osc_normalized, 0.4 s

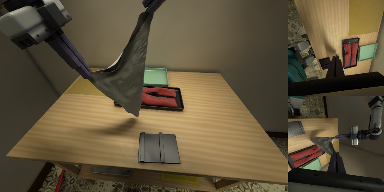R 428 20 426, 25 70 -67, 20 64 74, 2. L 423 208 264, 15 -28 -95, 99 3 15, 2. Base. Head 6 43. Camera 152 8 440, 73 7 -68, 10 -100 0

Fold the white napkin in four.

[0.022, 0.022, 0.014, -0.161, -0.015, -0.173, 1.00, 0.025, -0.106, -0.101, -0.350, 0.034, -0.053, 1.00, 0.000, 0.000, 0.000, 0.000, 0.000]
